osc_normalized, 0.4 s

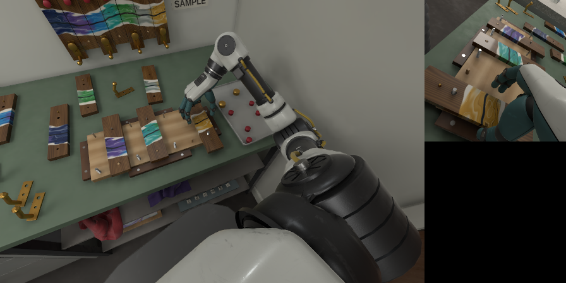R 415 -289 48, -19 8 -98, 27 96 3, 70, tips 15 4 125, 24 89 126, 6 89 126, -10 41 58, -22 40 53. Base. Head -39 54. Camera 85 -50 528, 40 -36 -84, -62 -78 5

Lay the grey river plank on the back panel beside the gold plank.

[0.299, -0.120, 0.186, -0.036, -0.106, -0.036, -0.61, 0.000, 0.007, 0.001, 0.000, -0.006, 0.001, 0.000, 0.000, 0.000, 0.001, 0.006, 0.027, 0.006, -0.009, 0.027, 0.000, 0.000, 0.000, 0.000, 0.000]
